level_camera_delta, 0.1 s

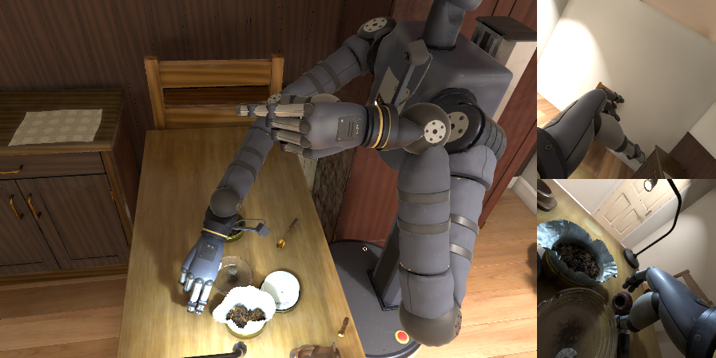R -115 791 475, -25 94 -23, -14 -28 -95, 55, tips 16 11 125, 24 81 125, 7 81 125, -10 40 66, -21 39 59. L 13 286 476, -84 16 51, 54 29 79, 72, tips 15 12 123, 15 -105 124, 6 -44 75, -10 -40 66, -21 -39 60. Camera 822, 3 67 75, 100 -5 0

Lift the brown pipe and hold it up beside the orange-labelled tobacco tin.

R500500500500500500501t501499500i500500500m500500500r500500500l500500500 L500500500500500500499t500500500i500500500m500500501r501500501l500500500
